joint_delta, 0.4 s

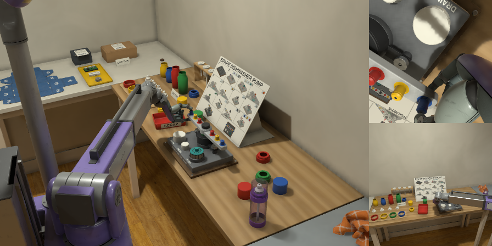R joints -67 86 269 -41 -70 -106, 526 678 962, 98 2 -17, -17 0 -98, 20, tips 15 21 122, 15 75 123, 7 37 86, -8 31 78, -18 32 70. Torso joints 662. Base. Camera 105 -895 1856, 21 84 -50, 96 -27 -5

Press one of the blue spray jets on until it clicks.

R503500501500503497492t500505500i500493500m500500500r500500500l500500501
